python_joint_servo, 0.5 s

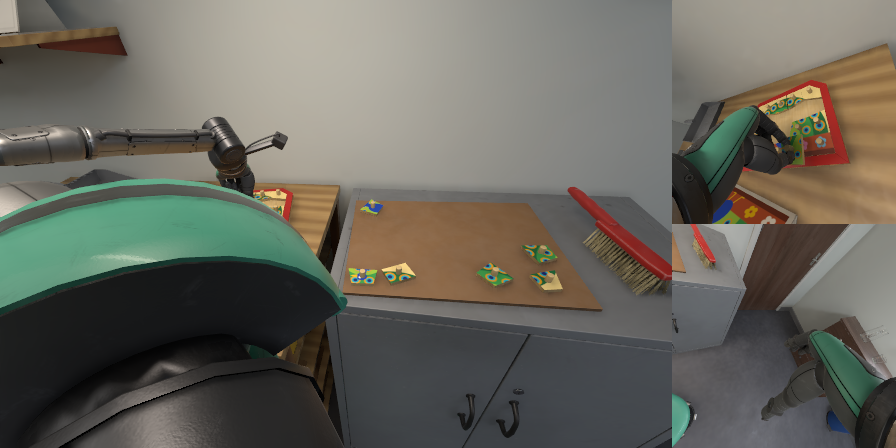R joints 109 96 -60 138 -82 94 -138, 320 -300 1205, 0 0 -100, 100 0 0, 96, tips 15 -12 123, 21 106 124, 4 106 125, -13 107 122, -28 104 102. L joints 71 133 -86 110 63 -56 74, 173 710 991, 0 0 -100, -14 -99 0, 2, tips 15 -34 125, 16 -56 126, 6 -44 66, -10 -41 59, -21 -41 53. Torso joints 290. Base. Head 60 35. Camera 79 77 1359, 36 71 -60, 86 -50 -7
right.servo_j([1.908, 1.680, -1.044, 2.407, -1.437, 1.640, -2.402])
right.gripper.move(0.096)
right.move_thumb(0.015, -0.012, 0.123)
right.move_index(0.021, 0.106, 0.124)
right.move_middle(0.004, 0.106, 0.125)
right.move_ring(-0.013, 0.107, 0.122)
right.move_little(-0.028, 0.104, 0.102)
left.servo_j([1.235, 2.326, -1.507, 1.921, 1.107, -0.980, 1.297])
left.gripper.move(0.002)
left.move_thumb(0.015, -0.034, 0.125)
left.move_index(0.016, -0.056, 0.126)
left.move_middle(0.006, -0.044, 0.066)
left.move_ring(-0.010, -0.041, 0.059)
left.move_little(-0.021, -0.041, 0.053)
torso.move(0.290)
base.move(0.000, 0.000, 0.000)
head.move(1.049, 0.606)

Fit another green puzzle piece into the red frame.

right.servo_j([1.909, 1.679, -1.043, 2.406, -1.436, 1.642, -2.402])
left.servo_j([1.277, 2.263, -1.597, 1.538, 1.265, -0.842, 1.016])
left.gripper.move(0.000)
left.move_thumb(0.016, -0.041, 0.123)
left.move_index(0.017, -0.048, 0.124)
left.move_ring(-0.010, -0.042, 0.059)
head.move(1.048, 0.606)
